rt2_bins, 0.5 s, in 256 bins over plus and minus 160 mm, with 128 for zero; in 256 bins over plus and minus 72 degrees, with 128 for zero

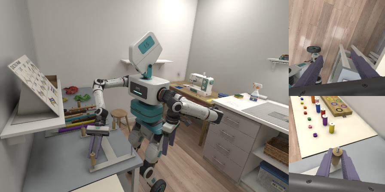R 609 184 100, 53 58 -62, 74 -67 0, 25. L 300 450 174, 0 0 -100, 97 26 0, 80. Base. Camera 858 813 709, -65 -67 -35, -74 67 7

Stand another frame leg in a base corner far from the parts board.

0 127 128 101 128 128 128 225 128 128 128 128 128 128 95 128 128 128
